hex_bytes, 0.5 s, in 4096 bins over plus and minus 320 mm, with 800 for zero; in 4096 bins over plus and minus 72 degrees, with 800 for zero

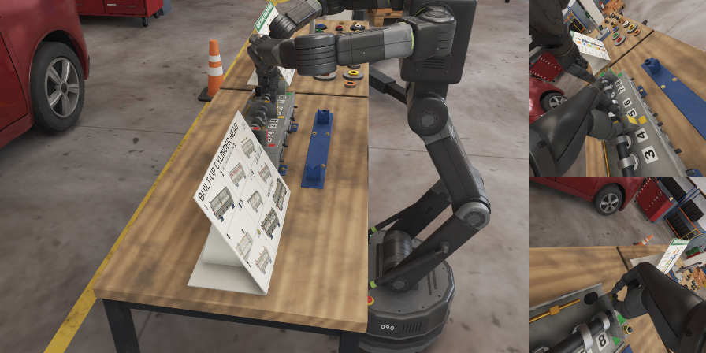R -12 673 1705, 0 100 0, -49 0 87, 1, tips 9 35 123, 19 57 126, 6 45 63, -10 43 56, -22 42 51. L 19 673 1502, 0 100 1, -16 1 -99, 2, tips 19 -35 124, 16 -59 126, 7 -46 63, -10 -42 56, -22 -42 50. Base. Camera 860, -1 55 84, 100 1 0

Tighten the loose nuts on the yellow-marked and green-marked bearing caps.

8028028027FB802805E2A8077C88067F784680380080081C8037F281A7FF7F88087FD8007FD800800800DEC7F78398047F67BF80080080481880180E81180180A814800800800
